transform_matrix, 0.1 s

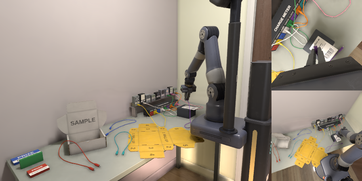R 395 -195 150, 25 -19 -95, -60 -80 0, 10. Base. Camera -407 1165 549, 70 -69 -20, -70 -71 -4
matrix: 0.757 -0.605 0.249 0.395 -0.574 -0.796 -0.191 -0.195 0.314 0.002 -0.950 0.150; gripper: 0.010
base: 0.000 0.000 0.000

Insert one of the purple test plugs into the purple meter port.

matrix: 0.829 -0.473 0.298 0.432 -0.447 -0.881 -0.156 -0.192 0.337 -0.004 -0.942 0.150; gripper: 0.000
